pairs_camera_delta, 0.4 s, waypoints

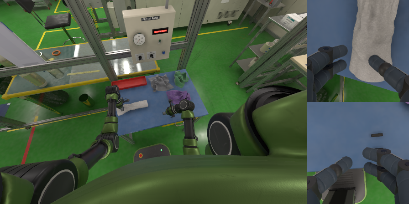R 124 89 861, -6 23 97, 97 -21 11, 14, tips 0 -16 145, 12 15 146, -12 15 146. L -274 26 938, -3 16 99, 21 97 -15, 29, tips 0 24 145, 12 -23 147, -12 -23 147. Base. Camera 1734, 0 -47 -88

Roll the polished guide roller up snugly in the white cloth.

R: position x=-1 y=+2 z=-2 rotation rx=+0.1 ry=+0.0 rz=+0.0 grip=+1 thumb thumb_x=+0 thumb_y=+0 thumb_z=+0 index index_x=+0 index_y=+0 index_z=+0 middle middle_x=+0 middle_y=+0 middle_z=+0 | L: position x=-1 y=+2 z=-2 rotation rx=+0.1 ry=+0.0 rz=+0.0 grip=+1 thumb thumb_x=+0 thumb_y=+0 thumb_z=+0 index index_x=+0 index_y=+0 index_z=+0 middle middle_x=+0 middle_y=+0 middle_z=+0 | base forward=+42 left=-14 turn_left=+0.0
